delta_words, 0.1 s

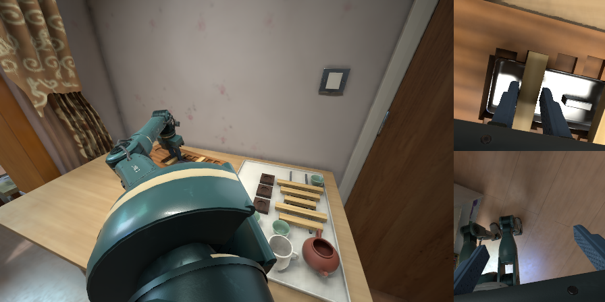R 387 155 -341, 0 100 0, 26 0 -96, 110. L -241 416 705, 10 98 19, 88 0 -47, 28. Base. Head 75 29. Camera 1269, 0 48 88, 100 0 0

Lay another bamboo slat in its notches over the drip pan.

L right 4 up 14 near 1 cw 1 B500500500 E499500
